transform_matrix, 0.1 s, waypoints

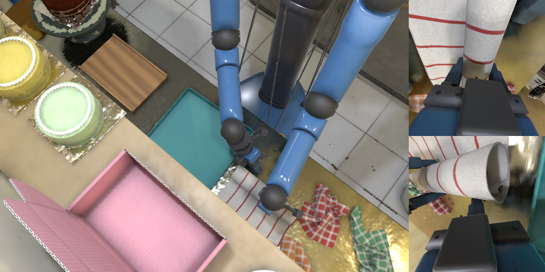R 451 150 840, 11 56 -82, -17 -80 -57, 0. L 527 246 851, -15 4 -99, -97 17 15, 59. Base. Camera 769 198 2078, -25 -22 -94, -53 85 -5
right matrix: 0.980 -0.165 0.112 0.451 -0.200 -0.801 0.564 0.150 -0.003 -0.575 -0.818 0.840; gripper: 0.000
left matrix: -0.170 -0.974 -0.150 0.527 -0.985 0.166 0.039 0.246 -0.014 0.154 -0.988 0.851; gripper: 0.059
base: 0.000 0.000 0.000

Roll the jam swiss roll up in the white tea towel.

right matrix: 0.980 -0.166 0.111 0.443 -0.200 -0.804 0.560 0.151 -0.004 -0.570 -0.821 0.840
left matrix: -0.179 -0.960 -0.216 0.520 -0.984 0.170 0.058 0.248 -0.019 0.222 -0.975 0.851; gripper: 0.058
